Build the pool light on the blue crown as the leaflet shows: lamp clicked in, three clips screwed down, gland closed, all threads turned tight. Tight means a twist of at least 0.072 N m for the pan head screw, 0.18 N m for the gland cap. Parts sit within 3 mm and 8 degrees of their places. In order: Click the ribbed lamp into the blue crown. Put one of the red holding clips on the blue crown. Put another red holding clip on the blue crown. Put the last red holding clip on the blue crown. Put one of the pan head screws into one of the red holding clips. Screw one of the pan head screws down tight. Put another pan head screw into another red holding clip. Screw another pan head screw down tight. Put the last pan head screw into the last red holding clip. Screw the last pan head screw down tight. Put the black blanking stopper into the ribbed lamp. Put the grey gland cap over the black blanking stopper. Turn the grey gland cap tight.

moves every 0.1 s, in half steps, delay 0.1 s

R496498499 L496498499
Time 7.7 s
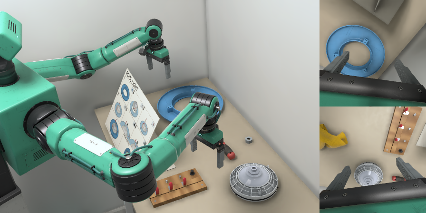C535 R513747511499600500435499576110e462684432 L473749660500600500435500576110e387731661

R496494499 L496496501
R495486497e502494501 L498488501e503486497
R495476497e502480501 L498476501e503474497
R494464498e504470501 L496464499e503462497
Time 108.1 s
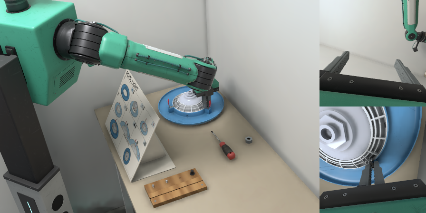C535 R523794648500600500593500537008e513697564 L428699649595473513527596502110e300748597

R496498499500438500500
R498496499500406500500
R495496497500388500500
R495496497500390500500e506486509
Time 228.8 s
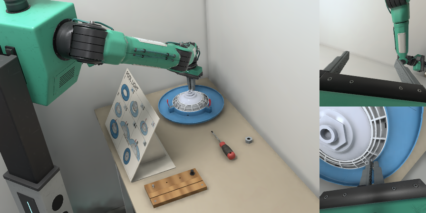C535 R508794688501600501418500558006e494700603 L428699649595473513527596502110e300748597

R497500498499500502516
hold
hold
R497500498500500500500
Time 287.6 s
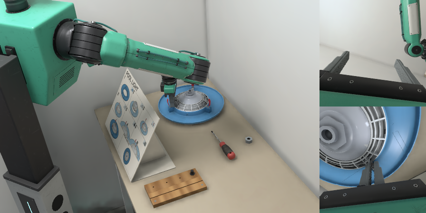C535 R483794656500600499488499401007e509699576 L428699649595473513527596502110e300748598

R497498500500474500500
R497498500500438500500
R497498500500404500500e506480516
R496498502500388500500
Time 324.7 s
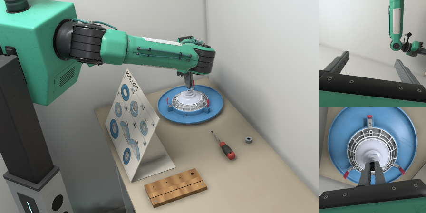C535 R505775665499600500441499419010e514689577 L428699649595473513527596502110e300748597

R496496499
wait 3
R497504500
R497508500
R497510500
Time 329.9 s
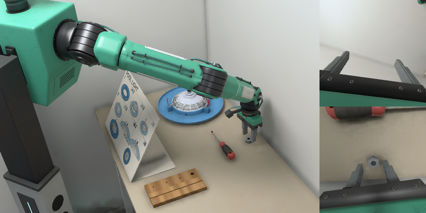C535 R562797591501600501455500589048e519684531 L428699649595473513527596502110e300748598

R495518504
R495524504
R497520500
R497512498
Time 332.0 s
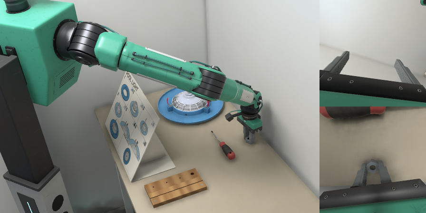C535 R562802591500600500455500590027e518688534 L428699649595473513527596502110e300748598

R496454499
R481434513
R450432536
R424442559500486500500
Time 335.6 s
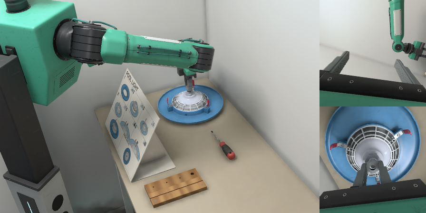C535 R504778666500600500530500405026e514688579 L428699649595473513527596502110e300748597

R497498498
R497502498
R498508499
R498510499
R498512499
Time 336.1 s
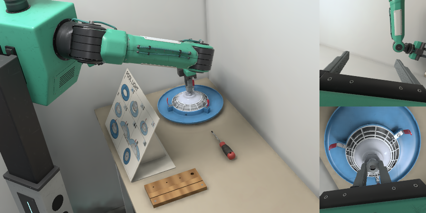C535 R504779665500600500530500405026e514688579 L428699648595473513527596502110e300748597

R497510500
R496506499
hold
R497500498
hold
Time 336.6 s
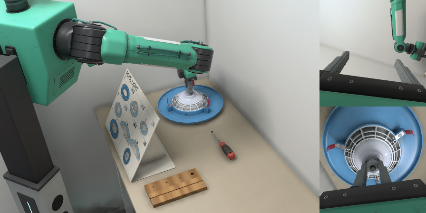C535 R504781666500600500530500405026e513689580 L428699649595473513527596502110e300748597

R497500498500508500500
R497500498500542500500
R497500498500582500500e496506502
R497500498500602500500
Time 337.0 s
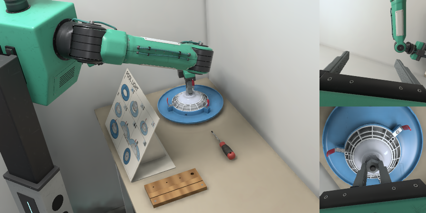C535 R504781666500600500510500401026e513690580 L428699649595473513527596502110e300748598

R497500498500606500500
R497500498500606500500
R497500498501608498500
R497500498501608498500e496512499
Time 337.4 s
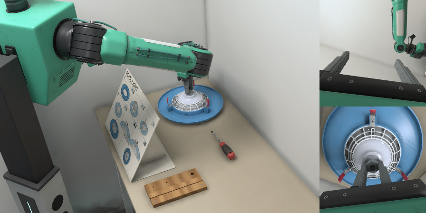C535 R504781666500600500439500421026e512692579 L428699649595473513527596502110e300748598

R497500498500608500500
R497500498500606500500
R497500498500606497500
R497500498500606497500
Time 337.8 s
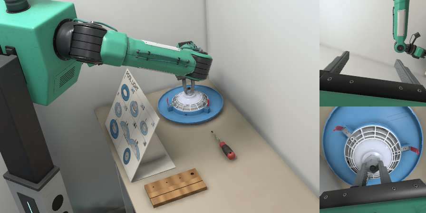C535 R504781666500600500401500487026e511695578 L428699649595473513527596502110e300748597

R497500498501606498500e493514500
R495500497501608498500
R495500497500606497500
R497500498500606497500
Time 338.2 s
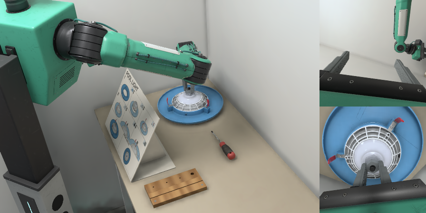C535 R504781666500600500420500560026e510698576 L428699649595473513527596502110e300748597

R497500498501606498500
R497500498501606498500e490516500
R497500498498608499500
R496498499498606499500
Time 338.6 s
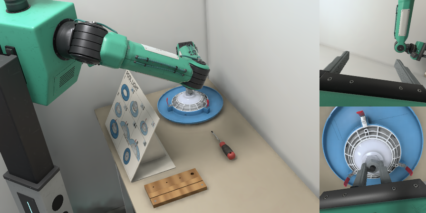C535 R504781665500600500483500599026e508702575 L428699649595473513527596502110e300748598

R496498499500608497500
R496498499500608497500e487518501
R496498499500606500500
R496498499500606500500
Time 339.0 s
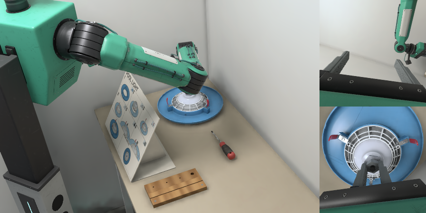C535 R504781665500600500557500582026e505706574 L428699649595473513527596502110e300748598

R497498500498598499500
R497498500498562499500
R498498499500524500500
hold
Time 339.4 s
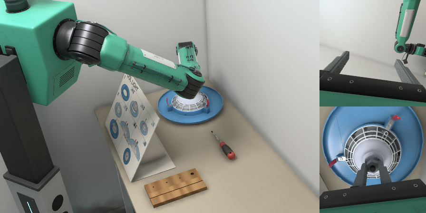C535 R504781665500600500592500539026e502710574 L428699648595473513527596502110e300748598

R498498499498500499500
hold
hold
R498498499500492500513
R498498499500478500500e507490505
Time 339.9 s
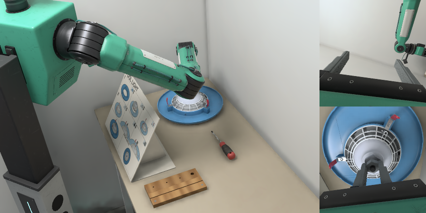C535 R504781665500600500592500539026e502710574 L428699649595473513527596502110e300748598

R498498499498446499500
R498498499498412499500
R497498500500394500500
R497498498500392500500e516476509
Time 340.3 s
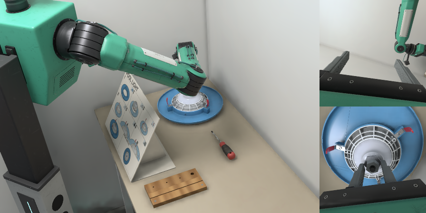C535 R504782665500600500565500576039e504708574 L428699649595473513527596502110e300748598

R497496498500390500500
R498496499499390502500
R497496500499392502500
R497498500500392500500
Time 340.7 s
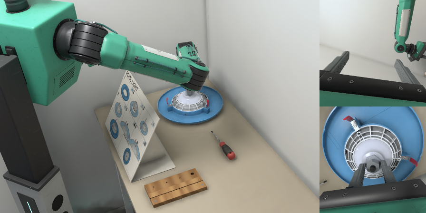C535 R504782665500600500491500600039e507703575 L428699649595473513527596502110e300748598

R498496499500390500500e510478510
R497498498500390500500
R497498500500392500500
R496498499499392502500
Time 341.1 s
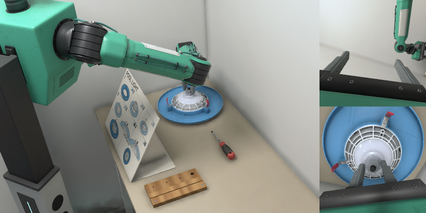C535 R504782665500600500422500563039e509699576 L428699649595473513527596502110e300748598

R498496499497390500500e507482510
R498496499500392500500
R497498498500390500500
R498496499500392500500e505482511
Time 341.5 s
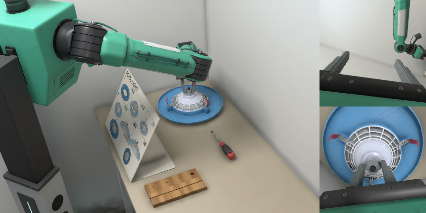C535 R504782665500600500401500489039e511696577 L428699649595473513527596502110e300748597

R497498500500392500500
R497496500500392500500
R497498498500392500500
R498498499500390500500
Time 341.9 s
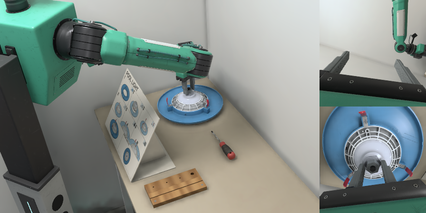C535 R504782665500600500438500422039e512693579 L428699649595473513527596502110e300748598

R497498500500390500500e504484512
R496498499500390500500
R497496498500390500500
R498496499500390500500
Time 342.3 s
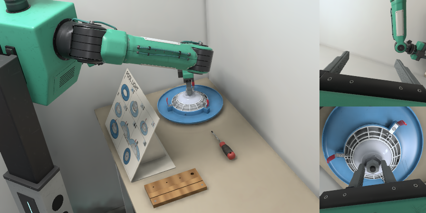C535 R504782665500600500513500401039e513690580 L428699649595473513527596502110e300748598

R498498499500392500500
R497498500500400500500e502486511
R496496499500436500500
R497496500500476500500
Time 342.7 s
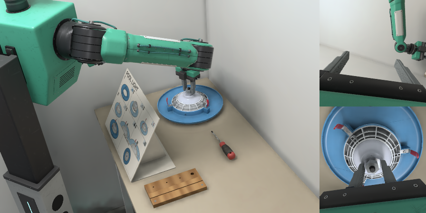C535 R504782665500600500576500435039e514687581 L428699649595473513527596502110e300748598

hold
hold
R497498498500500500460
hold
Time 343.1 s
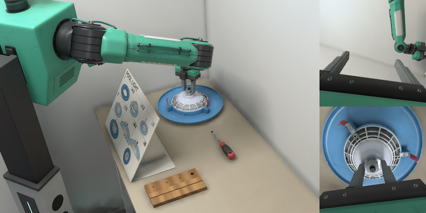C535 R504782665500600500579500439037e514687581 L428699649595473513527596502110e300748598

hold
hold
R498496499500508500500
R498496499501544498500
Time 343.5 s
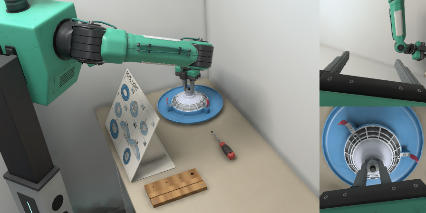C535 R504782665500600500579500439027e514687581 L428699649595473513527596502110e300748598

R498496499500584497500
R497496500500606500500
R497496500501610498500e496510502
R497496500500610497500
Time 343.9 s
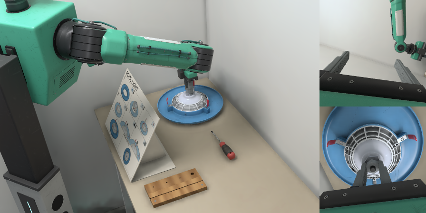C535 R504782665499600500529500404027e513689580 L428699649595473513527596502110e300748598

R497496500500610500500
R498496499501612498500
R497496498500610497500
R497496498500610497500e494510501
